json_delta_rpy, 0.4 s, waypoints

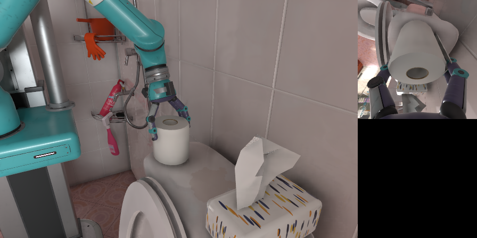R 267 411 870, 30 9 -95, -26 97 1, 87, tips 0 -52 123, 10 50 124, -10 49 124. Camera 765 186 1130, -82 41 -39, 45 89 -1

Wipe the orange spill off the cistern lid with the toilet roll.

{"arm": {"position": {"x": -0.2, "y": -0.9, "z": -1.1}, "rotation": {"roll": -0.4, "pitch": 0.0, "yaw": 0.1}, "grip": 0.91, "thumb": {"thumb_x": 0.0, "thumb_y": -5.1, "thumb_z": 0.7}, "index": {"index_x": 0.0, "index_y": 5.2, "index_z": 0.7}, "middle": {"middle_x": 0.0, "middle_y": 6.1, "middle_z": 0.7}}}
